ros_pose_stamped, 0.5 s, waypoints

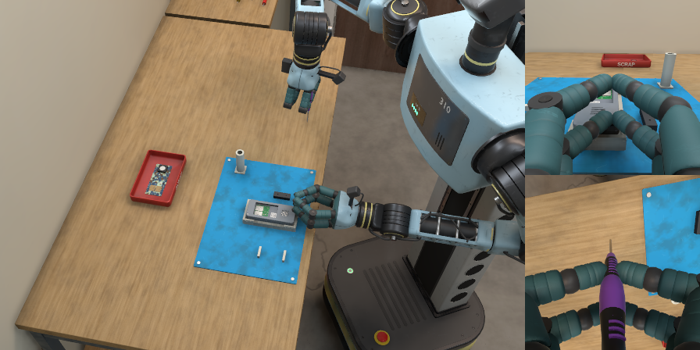R 315 -221 151, 4 2 -100, 62 78 4, 3, tips 18 -10 107, 19 9 108, -19 5 109, -19 -5 109. L 388 -23 53, 87 -49 5, -49 -87 0, 0, tips 19 6 131, 19 -7 130, -19 -7 129, -19 7 129. Base. Camera 707 680 1135, -19 -59 -79, -95 31 0
right_pose: {position: {x: 0.3152, y: -0.2212, z: 0.1514}, orientation: {x: 0.330, y: 0.944, z: 0.015, w: 0.018}}
right_gripper: {position: 0.0030}
right_thumb: {thumb_x: 0.0182, thumb_y: -0.0101, thumb_z: 0.1072}
right_index: {index_x: 0.0186, index_y: 0.0091, index_z: 0.1076}
right_middle: {middle_x: -0.0186, middle_y: 0.0047, middle_z: 0.1090}
right_ring: {ring_x: -0.0186, ring_y: -0.0046, ring_z: 0.1093}
left_pose: {position: {x: 0.3885, y: -0.0231, z: 0.0529}, orientation: {x: 0.668, y: -0.172, z: 0.701, w: 0.182}}
left_gripper: {position: 0.0000}
left_thumb: {thumb_x: 0.0187, thumb_y: 0.0059, thumb_z: 0.1306}
left_index: {index_x: 0.0186, index_y: -0.0073, index_z: 0.1303}
left_middle: {middle_x: -0.0186, middle_y: -0.0068, middle_z: 0.1290}
left_ring: {ring_x: -0.0186, ring_y: 0.0070, ring_z: 0.1291}
base: {forward: 0.0000, left: 0.0000, turn_left: 0.000}

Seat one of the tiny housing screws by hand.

right_pose: {position: {x: 0.3149, y: -0.2212, z: 0.1513}, orientation: {x: 0.330, y: 0.944, z: 0.015, w: 0.018}}
right_gripper: {position: 0.0000}
right_thumb: {thumb_x: 0.0174, thumb_y: -0.0002, thumb_z: 0.0992}
right_index: {index_x: 0.0256, index_y: -0.0060, index_z: 0.0936}
right_middle: {middle_x: -0.0186, middle_y: -0.0127, middle_z: 0.0918}
right_ring: {ring_x: -0.0186, ring_y: 0.0126, ring_z: 0.0919}
left_pose: {position: {x: 0.3879, y: -0.0236, z: 0.0543}, orientation: {x: 0.668, y: -0.176, z: 0.701, w: 0.179}}
left_thumb: {thumb_x: 0.0187, thumb_y: 0.0072, thumb_z: 0.1313}
left_index: {index_x: 0.0186, index_y: -0.0068, index_z: 0.1311}
left_middle: {middle_x: -0.0186, middle_y: -0.0073, middle_z: 0.1307}
left_ring: {ring_x: -0.0186, ring_y: 0.0070, ring_z: 0.1308}
